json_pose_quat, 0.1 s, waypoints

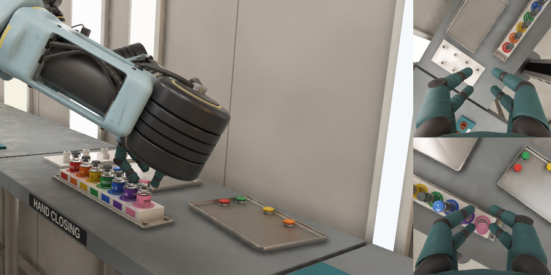R 425 -136 86, 40 17 -90, 38 -92 0, 23, tips 19 -20 132, 19 20 131, -19 20 131, -19 -20 131. L 478 263 205, 12 -23 -97, -87 -50 1, 31, tips 19 24 131, 19 -24 131, -19 -24 131, -19 24 131. Base. Camera -165 -859 332, 70 69 -18, 71 -70 7
{"right": {"position": [0.425, -0.136, 0.086], "rotation": [0.045, -0.956, -0.191, -0.219], "gripper": 0.023, "thumb": [0.019, -0.020, 0.132], "index": [0.019, 0.020, 0.131], "middle": [-0.019, 0.020, 0.131], "ring": [-0.019, -0.020, 0.131]}, "left": {"position": [0.478, 0.263, 0.205], "rotation": [0.070, 0.858, -0.496, 0.112], "gripper": 0.031, "thumb": [0.019, 0.024, 0.131], "index": [0.019, -0.024, 0.131], "middle": [-0.019, -0.024, 0.131], "ring": [-0.019, 0.024, 0.131]}, "base": [0.000, 0.000, 0.000]}

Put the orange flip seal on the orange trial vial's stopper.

{"right": {"position": [0.445, -0.155, 0.115], "rotation": [0.038, -0.962, -0.160, -0.219], "gripper": 0.031, "thumb": [0.019, -0.024, 0.132], "index": [0.019, 0.024, 0.131], "middle": [-0.019, 0.023, 0.131], "ring": [-0.019, -0.023, 0.131]}, "left": {"position": [0.478, 0.264, 0.205], "rotation": [0.062, 0.859, -0.496, 0.111]}}
